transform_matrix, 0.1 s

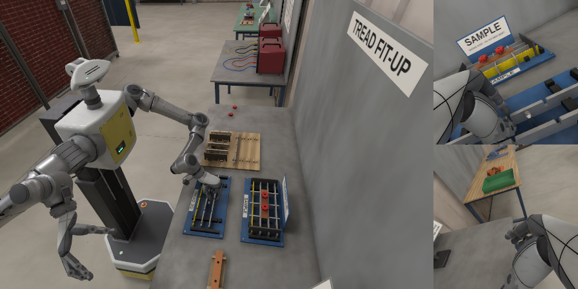R 340 -532 314, 78 3 -62, -19 -94 -29, 104, tips 9 -10 133, 25 112 135, 7 113 135, -11 113 131. L 582 -106 29, 8 -17 -98, -99 -9 -7, 6, tips 16 -35 134, 17 -67 136, 7 -47 77, -11 -43 70. Base. Camera 730 -753 959, -14 74 -66, 99 17 -3
right matrix: 0.589 -0.194 0.784 0.340 -0.351 -0.936 0.032 -0.532 0.728 -0.294 -0.619 0.314; gripper: 0.104; thumb: 0.009 -0.010 0.133; index: 0.025 0.112 0.135; middle: 0.007 0.113 0.135; ring: -0.011 0.113 0.131
left matrix: 0.072 -0.994 0.082 0.582 -0.982 -0.085 -0.167 -0.106 0.173 -0.069 -0.983 0.029; gripper: 0.006; thumb: 0.016 -0.035 0.134; index: 0.017 -0.067 0.136; middle: 0.007 -0.047 0.077; ring: -0.011 -0.043 0.070
base: 0.000 0.000 0.000

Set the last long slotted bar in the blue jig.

right matrix: 0.588 -0.194 0.785 0.340 -0.350 -0.936 0.031 -0.532 0.729 -0.293 -0.619 0.314
left matrix: 0.072 -0.994 0.083 0.582 -0.982 -0.085 -0.166 -0.105 0.172 -0.069 -0.983 0.054; gripper: 0.005; thumb: 0.016 -0.034 0.134; index: 0.017 -0.066 0.136; middle: 0.007 -0.047 0.079
